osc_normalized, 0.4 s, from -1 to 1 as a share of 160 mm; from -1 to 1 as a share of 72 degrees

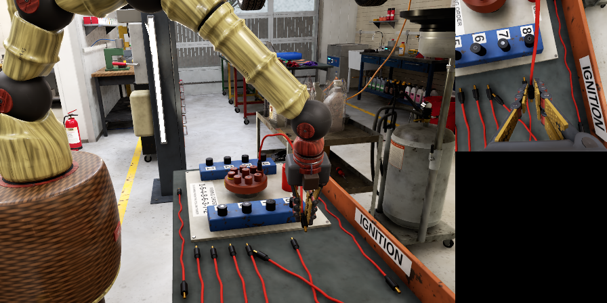R 689 -67 101, 6 30 -95, 100 -5 4, 14. Base. Camera 479 -814 548, 3 94 -34, 100 -5 -4

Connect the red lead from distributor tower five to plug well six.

[-0.344, 0.098, 0.166, 0.284, -0.062, -0.083, 1.00, 0.000, 0.000, 0.000]
